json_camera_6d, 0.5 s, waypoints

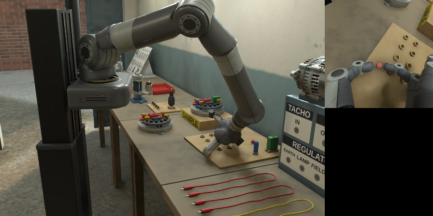R 200 165 1264, -38 57 73, 64 -40 65, 24, tips 0 -25 158, 30 125 157, 0 22 160, -30 124 157. Base. Camera 1353, -1 -96 -29
{"arm": {"position": [0.200, 0.165, 1.264], "rotation": [-0.665, -0.714, 0.219, 0.645, -0.401, 0.651], "gripper": 0.024, "thumb": [0.000, -0.025, 0.158], "index": [0.030, 0.125, 0.157], "middle": [0.000, 0.022, 0.160], "ring": [-0.030, 0.124, 0.157]}, "base": [0.000, 0.000, 0.000]}

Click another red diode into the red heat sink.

{"arm": {"position": [0.200, 0.101, 1.244], "rotation": [-0.720, -0.546, 0.427, 0.653, -0.327, 0.684], "gripper": 0.024, "thumb": [0.000, -0.024, 0.158], "index": [0.030, 0.124, 0.157], "middle": [0.000, 0.023, 0.160], "ring": [-0.030, 0.124, 0.157]}, "base": [0.000, 0.000, 0.000]}
